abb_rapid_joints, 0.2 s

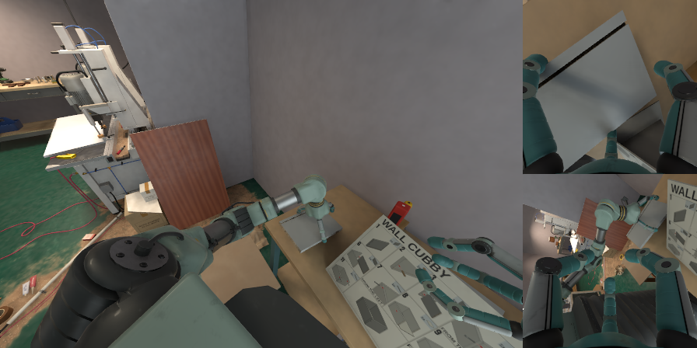R joints 123 66 -126 143 72 -13 -147, 390 -91 1206, 35 84 -41, -22 -35 -91, 50, tips 0 -33 146, 29 16 147, -28 16 146. L joints 43 20 -38 82 71 -106 -137, 610 155 880, 30 -14 -94, 87 -37 33, 142, tips 0 73 146, 79 -46 140, -81 -42 140. Torso joints 463. Base. Head 39 39. Camera 94 54 1510, 60 49 -63, 63 -78 0
T_ROB_R: MoveAbsJ [123.5,65.6,-126.4,143.2,72.5,-13.3,-146.8], vmax, fine, tool0;
T_ROB_R: g_MoveTo 49.7;
T_ROB_R: Set_thumb [0.0,-33.0,146.4];
T_ROB_R: Set_index [28.5,16.4,147.0];
T_ROB_R: Set_middle [-28.1,16.4,146.3];
T_ROB_L: MoveAbsJ [43.2,19.8,-38.3,82.0,70.6,-105.6,-136.8], vmax, fine, tool0;
T_ROB_L: g_MoveTo 142.1;
T_ROB_L: Set_thumb [0.0,73.1,146.4];
T_ROB_L: Set_index [79.0,-45.6,139.8];
T_ROB_L: Set_middle [-80.8,-41.7,140.2];
Set_torso [462.7];
Set_base [0.0,0.0,0.0];
Set_head [39.0,38.6];

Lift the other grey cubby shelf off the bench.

T_ROB_R: MoveAbsJ [123.3,65.7,-126.3,143.3,72.3,-13.4,-146.7], vmax, fine, tool0;
T_ROB_R: g_MoveTo 50.1;
T_ROB_R: Set_thumb [0.0,-33.7,146.7];
T_ROB_R: Set_index [28.5,16.3,147.0];
T_ROB_R: Set_middle [-27.8,16.0,145.6];
T_ROB_L: MoveAbsJ [43.2,19.4,-38.0,81.8,70.6,-106.2,-136.8], vmax, fine, tool0;
T_ROB_L: g_MoveTo 139.1;
T_ROB_L: Set_index [13.9,-33.7,143.8];
T_ROB_L: Set_middle [-10.9,-38.8,143.2];
